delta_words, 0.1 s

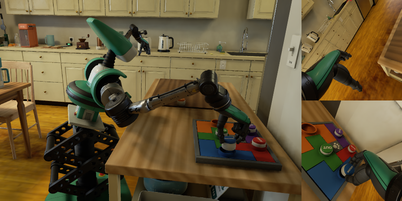R 266 348 664, 0 100 0, 98 0 20, 36, tips 16 20 124, 24 71 126, 7 70 125, -10 43 56, -22 42 51. L -47 227 1873, 0 100 0, -66 0 -75, 96, tips 15 12 123, 21 -106 124, 4 -106 125, -12 -107 122, -28 -104 102. Base. Camera 1284, 1 32 95, 100 -2 0

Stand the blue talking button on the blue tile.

R left 1 down 2 near 1 tipaway 0 close 15t502519496i499490498m500493498r500500500l501499501 L right 0 B500500500
